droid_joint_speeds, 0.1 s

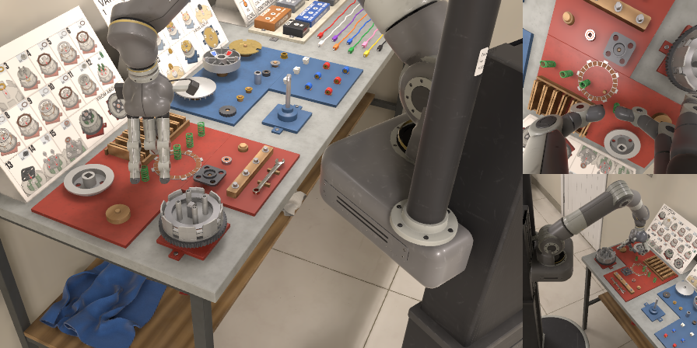R joints -5 48 34 98 -61 57 -95, 572 253 111, 7 -12 -99, -79 59 -13, 14, tips 0 -20 158, 30 122 159, 0 18 160, -30 122 160. Torso joints 872. Base. Camera -438 689 862, 65 -45 -61, -57 -82 1

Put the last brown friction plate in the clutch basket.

[0.31, 0.06, 0.13, 0.10, 0.30, -0.29, 0.20, 0.91, 0.000, 0.000, 0.000, 0.000, 0.000, 0.000, 0.000, 0.000, 0.000, 0.000, 0.000, 0.000, 0.000, 0.000, 0.000, 0.00]
